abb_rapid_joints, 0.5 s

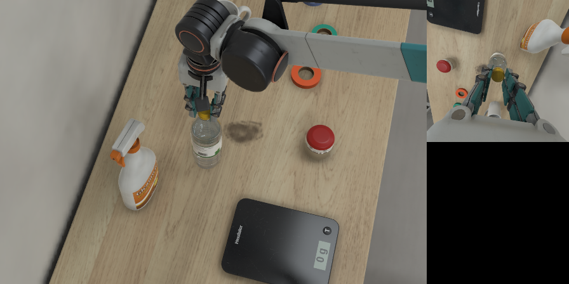R joints 18 40 120 0 90 73, 701 -215 230, 0 0 -100, 100 -1 0, 29. Torso joints 208. Camera 505 456 1417, 12 -45 -89, -97 -26 0
MoveAbsJ [17.8,40.0,119.7,-0.1,89.8,73.1], vmax, fine, tool0;
g_MoveTo 28.8;
Set_torso [207.6];

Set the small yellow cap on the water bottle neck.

MoveAbsJ [17.7,40.1,119.9,-0.1,89.8,82.7], vmax, fine, tool0;
g_MoveTo 41.9;
